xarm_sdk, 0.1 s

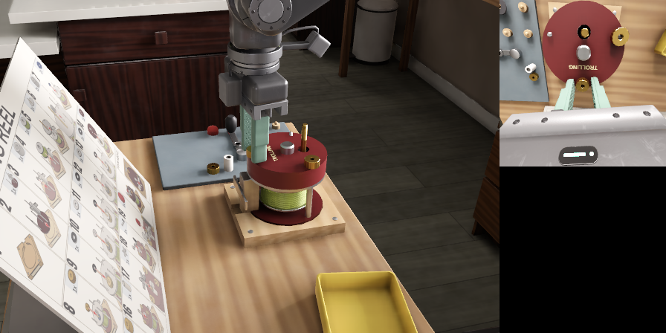R 614 144 122, 0 0 -100, -56 83 0, 26. Camera 480 811 515, 17 -83 -53, -98 -21 1
arm.set_servo_cartesian([614.4, 144.3, 122.3, 179.9, -0.2, -146.2])
arm.set_gripper_position(204)

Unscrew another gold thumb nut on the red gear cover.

arm.set_gripper_position(3)
